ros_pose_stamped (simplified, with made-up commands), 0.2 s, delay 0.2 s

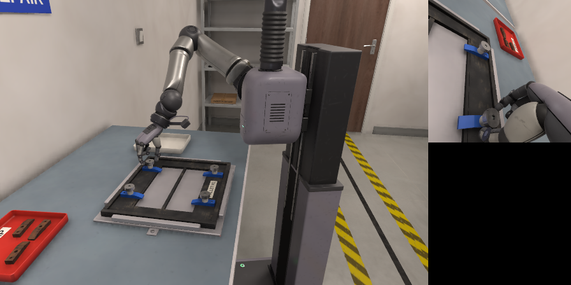R 417 -8 44, 1 0 -100, 83 55 1, 19, tips 13 17 105, 12 62 105, 6 37 62, -8 34 56. Base. Camera 289 825 458, -8 -91 -40, -100 9 0
pose: {position: {x: 0.4173, y: -0.0076, z: 0.0435}, orientation: {x: 0.473, y: 0.881, z: 0.003, w: 0.002}}
gripper: {position: 0.0194}
thumb: {thumb_x: 0.0128, thumb_y: 0.0172, thumb_z: 0.1047}
index: {index_x: 0.0123, index_y: 0.0617, index_z: 0.1051}
middle: {middle_x: 0.0056, middle_y: 0.0366, middle_z: 0.0618}
ring: {ring_x: -0.0083, ring_y: 0.0337, ring_z: 0.0555}
base: {forward: 0.0000, left: 0.0000, turn_left: 0.000}

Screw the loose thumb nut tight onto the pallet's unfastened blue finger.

pose: {position: {x: 0.4167, y: -0.0063, z: 0.0426}, orientation: {x: 0.471, y: 0.882, z: 0.002, w: 0.000}}
gripper: {position: 0.0198}
thumb: {thumb_x: 0.0129, thumb_y: 0.0172, thumb_z: 0.1047}
index: {index_x: 0.0123, index_y: 0.0616, index_z: 0.1051}
middle: {middle_x: 0.0056, middle_y: 0.0367, middle_z: 0.0620}
ring: {ring_x: -0.0083, ring_y: 0.0337, ring_z: 0.0556}
base: {forward: 0.0001, left: 0.0002, turn_left: 0.000}
